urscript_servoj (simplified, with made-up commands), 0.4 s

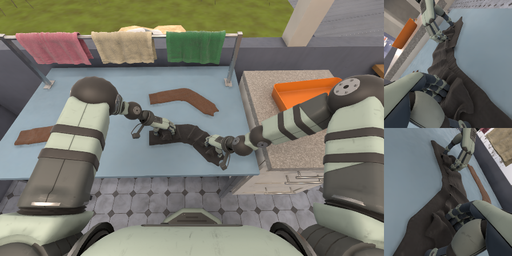R joints 106 25 26 118 -2 28 -64, 428 -96 815, 0 0 -100, 74 67 0, 57, tips 13 5 105, 17 74 105, 3 74 105, -11 74 102. L joints 101 -3 -20 74 -59 -11 -62, 515 131 816, 1 -1 -100, -13 99 -1, 59, tips 13 -5 105, 18 -78 105, 3 -76 106, -10 -74 102. Torso joints 758. Base. Head 0 57. Camera 125 0 1477, 54 0 -84, 0 -100 0
right: servoj([1.8581, 0.4372, 0.4475, 2.0522, -0.0276, 0.4961, -1.1207])
right: rq_move(76)
right: set_thumb([0.013, 0.005, 0.105])
right: set_index([0.017, 0.074, 0.105])
right: set_middle([0.003, 0.074, 0.105])
right: set_ring([-0.011, 0.074, 0.102])
left: servoj([1.7542, -0.0455, -0.3523, 1.2852, -1.0276, -0.1860, -1.0847])
left: rq_move(67)
left: set_thumb([0.013, -0.005, 0.105])
left: set_index([0.018, -0.078, 0.105])
left: set_middle([0.003, -0.076, 0.106])
left: set_ring([-0.010, -0.074, 0.102])
set_torso([0.758])
set_base([0.000, 0.000, 0.0000])
set_head([-0.0003, 0.9999])

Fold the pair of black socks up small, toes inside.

right: servoj([1.8603, 0.4500, 0.4365, 2.0661, -0.0371, 0.5014, -1.1362])
right: set_index([0.017, 0.073, 0.105])
right: set_middle([0.003, 0.073, 0.106])
left: servoj([1.7525, -0.0356, -0.3587, 1.2846, -1.0335, -0.1904, -1.0921])
left: rq_move(76)
left: set_index([0.018, -0.074, 0.106])
left: set_middle([0.003, -0.074, 0.105])
